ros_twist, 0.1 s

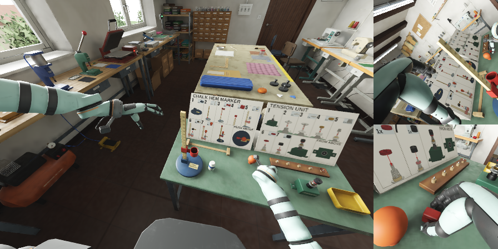R 483 -350 18, 56 8 -82, 14 -99 0, 32, tips 13 17 105, 17 62 105, 4 62 105. L 450 212 327, 24 -38 -89, -47 76 -45, 81, tips 13 10 103, 18 -89 104, 3 -89 105. Base. Camera 99 13 666, 71 11 -70, 14 -99 -1

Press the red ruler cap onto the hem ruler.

right_twist: {linear: {x: 0.000, y: 0.000, z: 0.000}, angular: {x: 0.00, y: 0.00, z: 0.00}}
right_gripper: {position: 0.020}
right_thumb: {thumb_x: 0.001, thumb_y: 0.049, thumb_z: 0.000}
right_index: {index_x: 0.000, index_y: -0.051, index_z: 0.000}
right_middle: {middle_x: 0.000, middle_y: -0.050, middle_z: 0.000}
left_twist: {linear: {x: 0.000, y: 0.000, z: 0.000}, angular: {x: 0.00, y: 0.00, z: 0.00}}
left_gripper: {position: 0.081}
left_thumb: {thumb_x: 0.000, thumb_y: 0.000, thumb_z: 0.000}
left_index: {index_x: 0.000, index_y: 0.000, index_z: 0.000}
left_middle: {middle_x: 0.000, middle_y: 0.000, middle_z: 0.000}
cmd_vel: {linear: {x: 0.000, y: 0.000}, angular: {z: 0.00}}
